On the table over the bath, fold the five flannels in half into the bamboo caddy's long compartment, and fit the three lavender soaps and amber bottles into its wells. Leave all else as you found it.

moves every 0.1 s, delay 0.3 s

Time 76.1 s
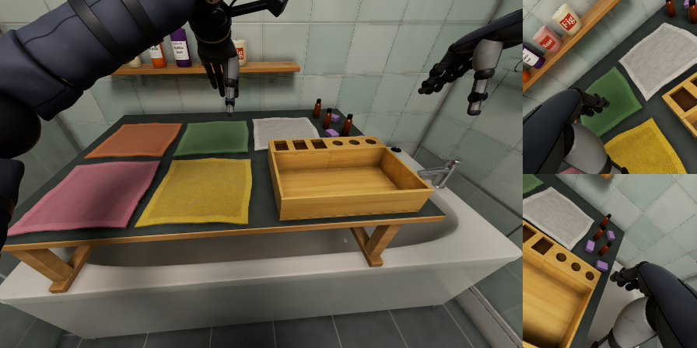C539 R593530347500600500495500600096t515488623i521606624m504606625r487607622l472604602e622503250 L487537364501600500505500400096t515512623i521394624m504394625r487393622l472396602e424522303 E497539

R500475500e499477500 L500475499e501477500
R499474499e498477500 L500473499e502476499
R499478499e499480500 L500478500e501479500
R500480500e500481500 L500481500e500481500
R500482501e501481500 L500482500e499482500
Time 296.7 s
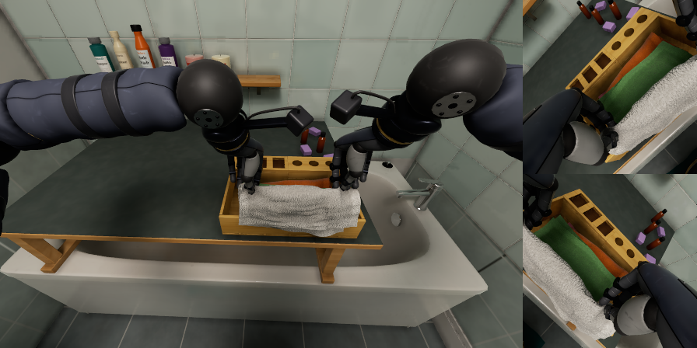C540 R544566322500598483483517597000t512549621i523559627m504551624r487549622l473551609e622542287 L499570325499599483477483404000t516454620i520438625m504439624r487444622l473442609e413529305 E500540

R500503511502500500500 L500502509502500500500
R500503510503500500500 L500502509502500500500
R500503509 L500503509502500500500
R501503510502500500500 L501503508503500500500
R501503510502500500500 L501503508
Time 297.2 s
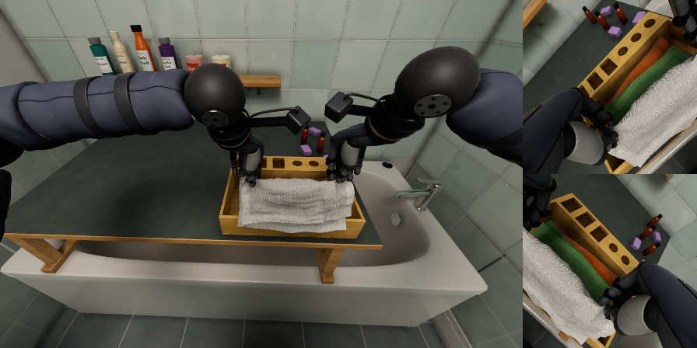C540 R544568329500599487483513598000t512549621i523559627m504551624r487549622l473551609e621544288 L499572331499599487477487403000t516454620i520438625m504439624r487444622l473442609e413529305 E500540

R500503510502500500500 L500504508502500500500
R500504509502500500500 L500504509502500500500
R500505509503501500500 L500504508502500499500
R500504509 L500503508502500499500
R500503508502500500500 L500503507502500500500
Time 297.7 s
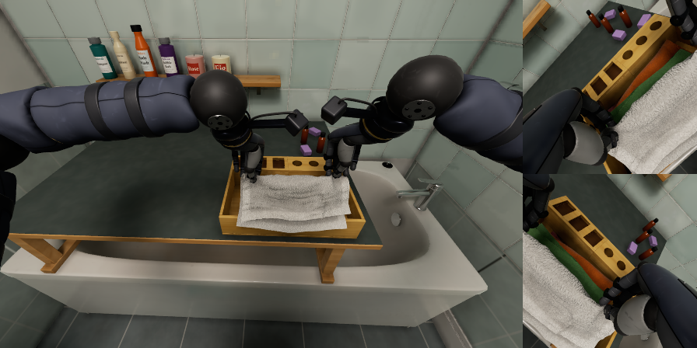C540 R544569334500600491482509598000t512549621i523559627m504551624r487549622l473551609e621546289 L499574335499600491477491403000t516454620i520438625m504439624r487444622l473442609e413531306 E500540

R500503507 L500503506502500500500
R501503506502500500500 L500503504
R500502504 L500502503501500500500
R500501501
hold
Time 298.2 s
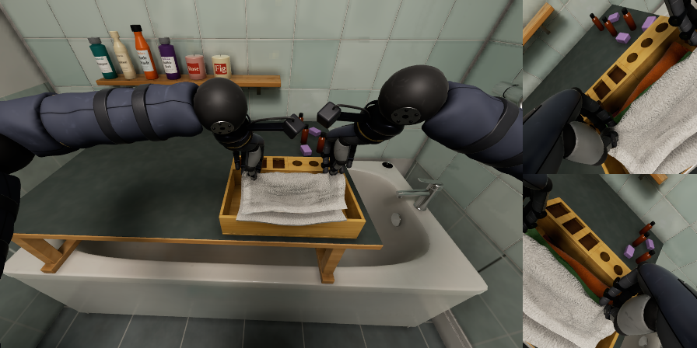C540 R544572339500600494483506598000t512549621i523559627m504551624r487549622l473551609e621547289 L499575340500600494477494403000t516454620i520438625m504439624r487444622l473442609e413532306 E500540

hold
hold
hold
hold
hold
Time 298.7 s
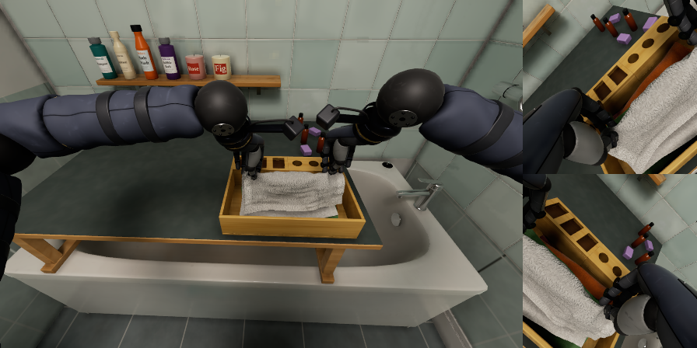C540 R544572340500600495483505598000t512549621i523559627m504551624r487549622l473551609e621547289 L499576340500600495477495403000t516454620i520438625m504439624r487444622l473442609e413532306 E500540

hold
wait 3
R500501498 L500500499
R500502495
R500503493 L500501499
R500504492e503498496 L499502499
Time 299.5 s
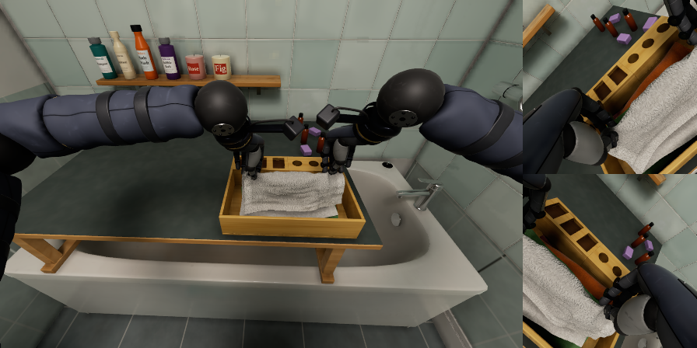C540 R544572340500600495483505598000t512549621i523559627m504551624r487549622l473551609e621547289 L499576340500600495477495403000t516454620i520438625m504439624r487444622l473442609e413532306 E500540

R500505494499500499500 L499503499
R500506497 L500503500
R499507502 L500504503
R500507507 L500505506
R500507509 L500506507
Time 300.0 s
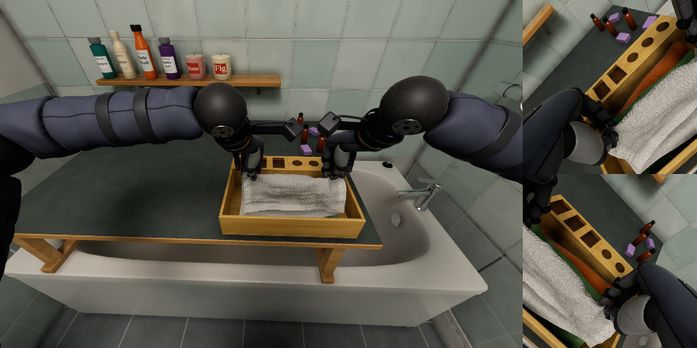C540 R544574336500600495483505598000t512549621i523559627m504551624r487549622l473551609e622547288 L499577340500600495477495403000t516454620i520438625m504439624r487444622l473442609e413533306 E500540

R500507510 L500506508
R501506510 L500506508
R501506509 L500506507
R500507509 L500506507e502500501
R500507509 L500506507
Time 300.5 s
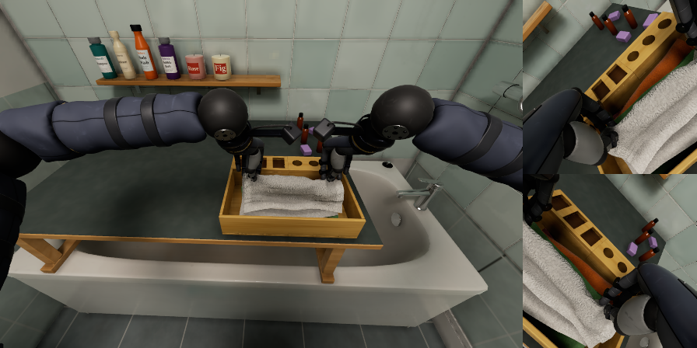C540 R544578340500600494483506598000t512549621i523559627m504551624r487549622l473551609e621549289 L499579343500600495477495403000t516454620i520438625m504439624r487444622l473442609e413535307 E500540

R500506509 L500506507
R500506508 L501507506
R500507508 L501507506
R501507508 L500507506
R501507508 L500507506
